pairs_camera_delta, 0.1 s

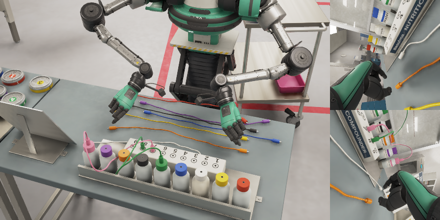R -193 33 1529, -57 67 47, -19 46 -87, 15, tips 15 26 124, 15 68 125, 6 44 74, -10 40 66, -22 39 59. L 271 107 1429, 56 76 33, 23 -53 82, 15, tips 15 -26 125, 15 -68 126, 6 -43 74, -10 -40 66, -22 -39 59. Base. Camera 1072, -3 -77 -64

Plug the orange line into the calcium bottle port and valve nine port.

R: position x=-10 y=+1 z=+18 rotation rx=+7.4 ry=-12.0 rz=+1.1 grip=+1 thumb thumb_x=+1 thumb_y=-1 thumb_z=+0 index index_x=+0 index_y=+0 index_z=+0 middle middle_x=+0 middle_y=+0 middle_z=+0 ring ring_x=+0 ring_y=+0 ring_z=+0 little little_x=+0 little_y=+0 little_z=+0 | L: position x=+11 y=+8 z=+5 rotation rx=+1.6 ry=+8.6 rz=-5.1 grip=-1 thumb thumb_x=+0 thumb_y=-1 thumb_z=+0 index index_x=+0 index_y=+0 index_z=+0 middle middle_x=+0 middle_y=+0 middle_z=+0 ring ring_x=+0 ring_y=+0 ring_z=+0 little little_x=+0 little_y=+0 little_z=-1 | base forward=+0 left=+0 turn_left=+0.0
